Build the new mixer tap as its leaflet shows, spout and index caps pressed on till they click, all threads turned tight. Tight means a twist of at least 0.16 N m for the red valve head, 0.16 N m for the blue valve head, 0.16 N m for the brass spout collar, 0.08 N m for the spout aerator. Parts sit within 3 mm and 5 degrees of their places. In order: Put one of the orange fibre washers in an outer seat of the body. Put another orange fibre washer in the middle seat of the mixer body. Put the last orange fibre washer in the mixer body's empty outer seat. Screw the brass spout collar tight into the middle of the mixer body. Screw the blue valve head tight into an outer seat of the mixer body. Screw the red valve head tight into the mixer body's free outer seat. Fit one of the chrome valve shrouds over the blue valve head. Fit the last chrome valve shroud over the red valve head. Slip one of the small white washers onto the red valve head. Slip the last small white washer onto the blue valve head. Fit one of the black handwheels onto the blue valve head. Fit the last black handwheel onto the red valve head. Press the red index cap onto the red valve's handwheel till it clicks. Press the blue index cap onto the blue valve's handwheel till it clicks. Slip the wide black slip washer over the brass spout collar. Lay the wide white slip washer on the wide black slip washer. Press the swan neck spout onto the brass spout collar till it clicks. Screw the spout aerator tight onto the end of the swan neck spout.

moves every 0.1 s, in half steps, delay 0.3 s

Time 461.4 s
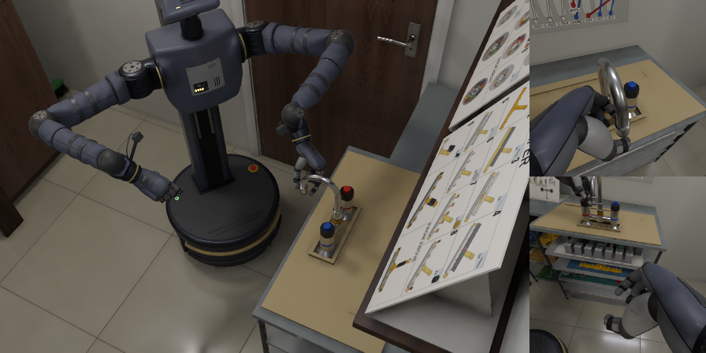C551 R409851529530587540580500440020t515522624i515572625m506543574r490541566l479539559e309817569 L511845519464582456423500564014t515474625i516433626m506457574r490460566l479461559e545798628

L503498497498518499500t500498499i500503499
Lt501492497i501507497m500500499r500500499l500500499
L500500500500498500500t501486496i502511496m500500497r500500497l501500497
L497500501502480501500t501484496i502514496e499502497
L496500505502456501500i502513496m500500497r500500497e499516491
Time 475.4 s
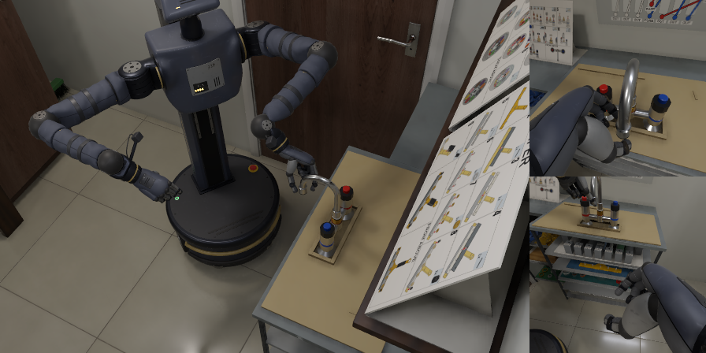C551 R409852529530587540580500440020t515522624i515572625m506543574r490541566l479539559e309817569 L510845519505582443400500492022t514480625i515428625m506456573r490460564l479461557e529794608

Lt500499500m500500501l500500501
L502500501500522500500t500496499i500503499
L503500499500554500500t501489498i501510498m500500498r500500498l500500499e552500552
L507500499499574502500t500495499i500504499m500500499r500499500l501500500
L509500499499580502500t501490498i501509498m500500497r500499498l500500498e564514574
L510500498500582500500t500503501i499496501m500500502r500500501l500500501e557520571
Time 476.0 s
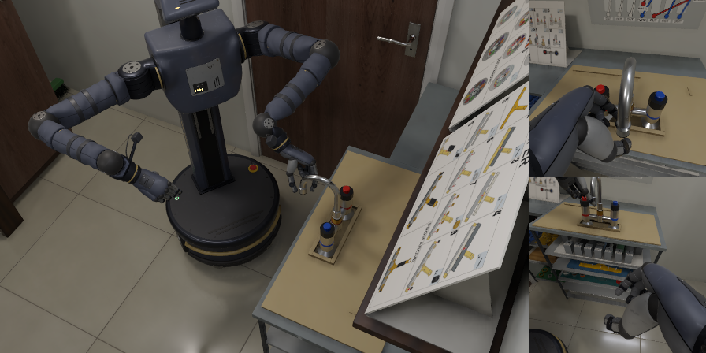C551 R408852529530587540580500440020t515522624i515572625m506543574r490541566l479539559e309817569 L510845519494582443401500510016t515475624i516431625m507456574r490460565l479461559e534794613

L506500496500582500500t500496500i500503500m500500501l500500499e545522560
L506498496500560500500t500489498i501510498m500500498r500500498l500499498
L505498498497530501500t501482495i502518495l501499497
Lr500500497
Lt500489497i501511498m500500497r500500497l501499498
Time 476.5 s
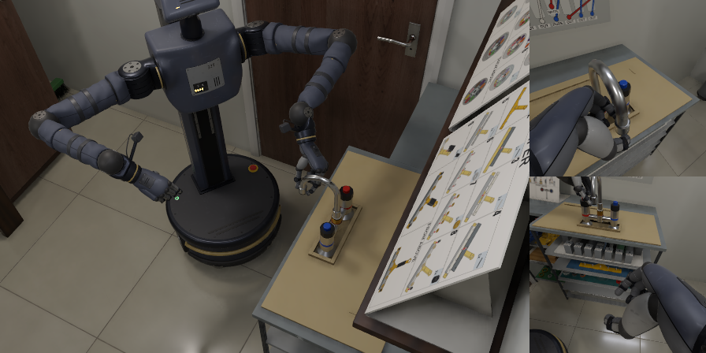C551 R409852529530587540580500440020t515522624i515572625m506543574r490541566l479539559e309817569 L510845519459582460430500571010t516471624i516435624m507457573r490460565l479461558e546799629

L498498499500498500500t500494498i501505499m500500497l500500498
Lm500500497r500500497l500500498
L497500503500478500500i501506498m500500497r500500497l500500498
L494500504500448500500m500500497l500499498
L491498505500428500500t500491498i501508498m500500497r500499497l500499498e462476450
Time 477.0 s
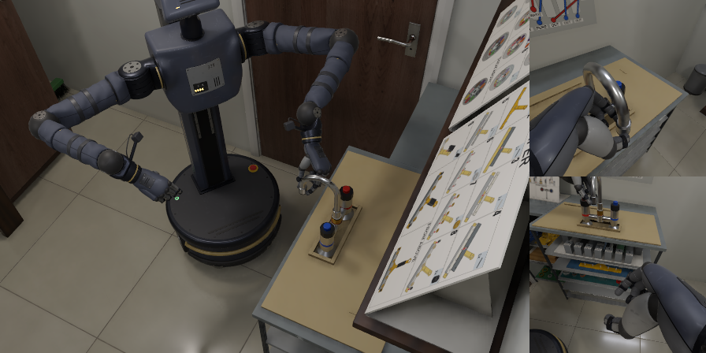C551 R409852529530587540580500440020t515522624i515572625m506543574r490541566l479539559e309817569 L511845519458582461432500573009t516470624i515436625m507456568r490459560l479460554e547799630

L491498505500420500500t502490498i502510498l500499498e447472435
L493498501501440498500t504488498i502512497m500499498
L498500499501472498500t506487497i502514496r499499499
Lt507485496i502516495
Lt507483495i502518494r499498499
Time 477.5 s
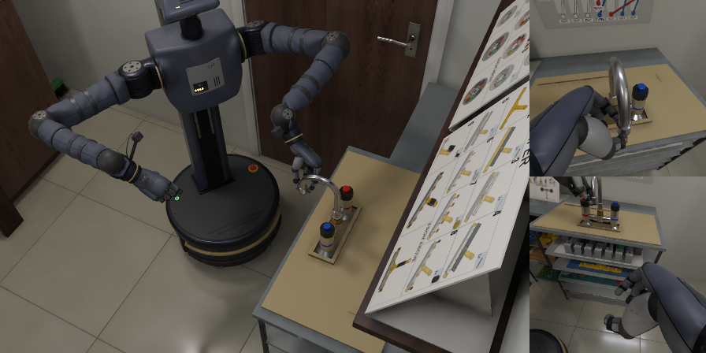C551 R409852529530587540580500440020t515522624i515572625m506543574r490541566l479540559e309817569 L510844519485582445403500526008t512469623i516436625m507456564r490459557l478459551e538795618

Lt507484495i502516494
L502502496500510500500t503492498i501507498r500499500
L502502494500524500500t500501500i500499500r500501500
L502502496500524500500t500502500i501498500
L502502496t500503500i500497500r500501500
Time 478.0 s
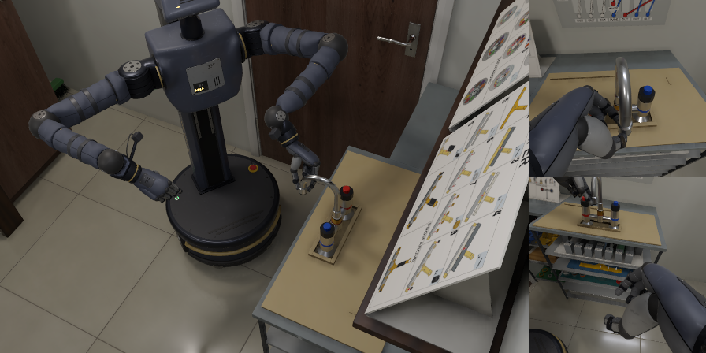C551 R409851529530587540580500440020t515522624i515572625m506543574r490541566l479539559e309817569 L510844520485582444403500525007t512469623i515438625m507455563r490457556l478458551e538795618

L502502501t500504500i500496500
L504504510t502507500i500493500m500501503r500501502l500501502
L511504526500502500500m500501507r500501503l500501503
L516502539t503502501i500498501m500502507r500501507l501503504
L529498549500510500500t502508501i499492501m499500506r500501506l501501505e533498557
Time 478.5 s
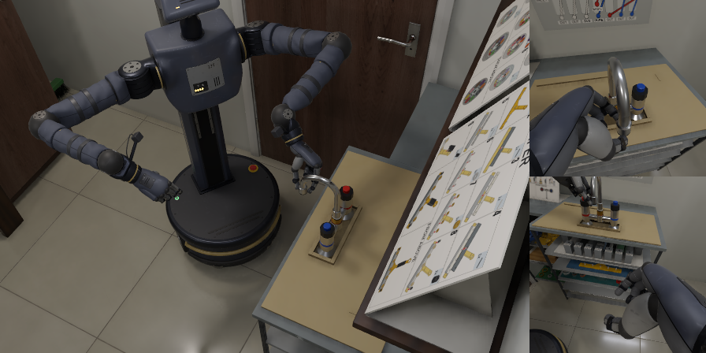C551 R408852529530587540580500440020t515522624i515572625m506543574r490541566l479539559e309817569 L510845520480582446407500536015t512474623i515432625m507456563r490458556l478459551e541796621

L543496557500524500500t501508501i499492500m499500505e545502586
L557494565500536500500t501508500r500499503l500500503
L566492575502544501500r500500502
L571492579502548501500r500500502l500500502
L569492579500548500500
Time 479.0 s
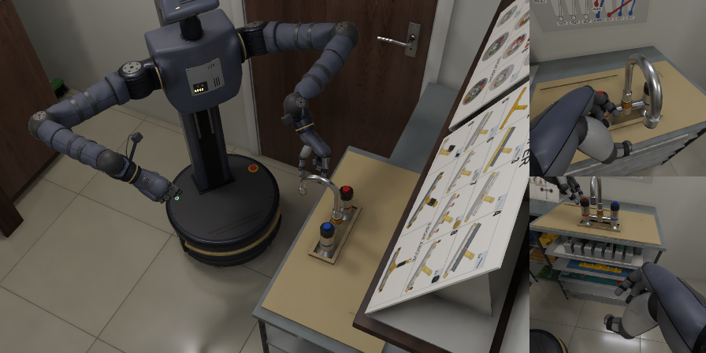C551 R408852529530587540580500440020t515522624i515572625m506543574r490541566l479540559e309817569 L519844534471582450414500550030t514484625i515422625m506457573r490460564l479461557e551798641

L565492573500546500500
L559492566500544500500
L551494556500536500500m500500501
L539496542500528500500
L523498527501520498500e499504519
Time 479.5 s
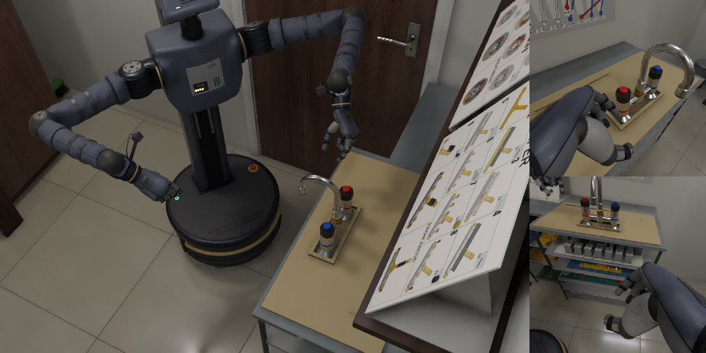C551 R409851529530587540580500440020t515522624i515572625m506543574r490541566l479539559e309817569 L537842555453582467442500582032t515486624i515421625m506457574r490460566l478461559e558807671

L508498512
L501498503
hold
hold
hold
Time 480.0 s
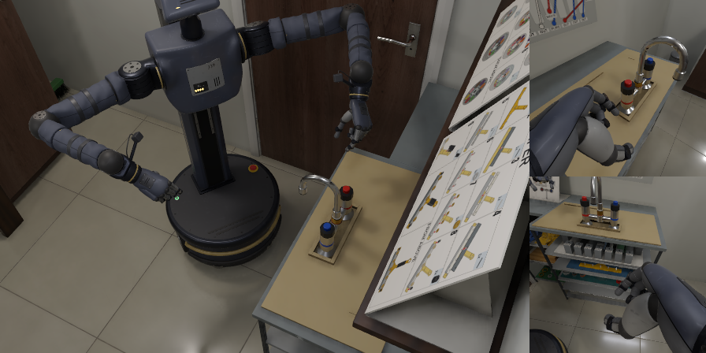C551 R409852529530587540580500440020t515522624i515572625m506543574r490541566l479539559e309817569 L542842562449582474455500589032t515486624i515421625m506457575r490460566l478461559e557809676

L498500499
hold
L498500499
L498500499
hold
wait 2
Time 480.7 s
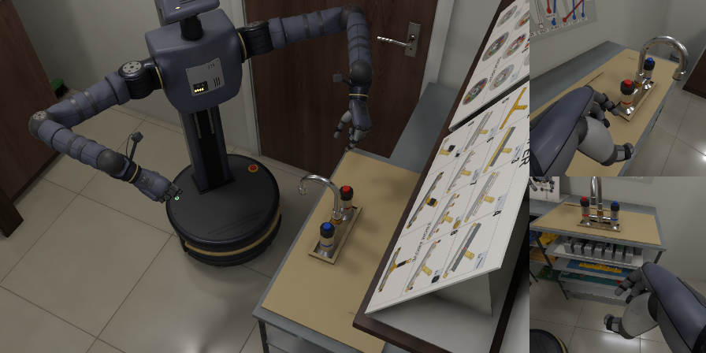C551 R409852529530587540580500440020t515522624i515572625m506543574r490541566l479539559e309817569 L542842561449582474455500589032t515486624i515421625m506457575r490460566l478461559e557809676

hold
hold
hold
hold
hold
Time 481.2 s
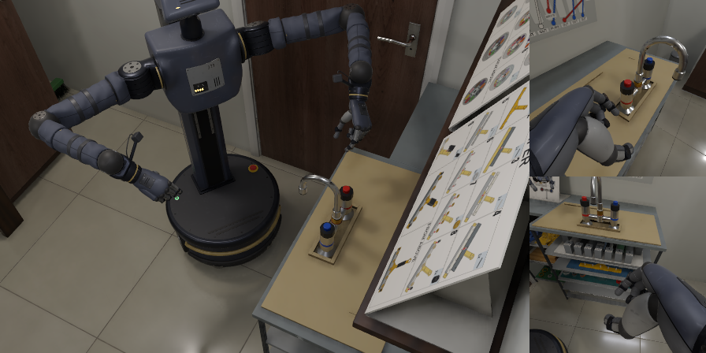C551 R409852529530587540580500440020t515522624i515572625m506543574r490541566l479539559e309817569 L542842561449582474455500589032t515486624i515421625m506457575r490460566l478461559e557809676

hold
hold
hold
hold
hold
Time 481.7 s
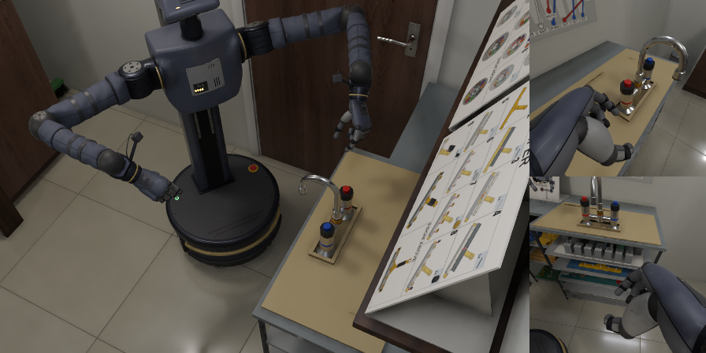C551 R409852529530587540580500440020t515522624i515572625m506543574r490541566l479539559e309817569 L542842561449582474455500589032t515486624i515421625m506457575r490460566l478461559e557809676

done
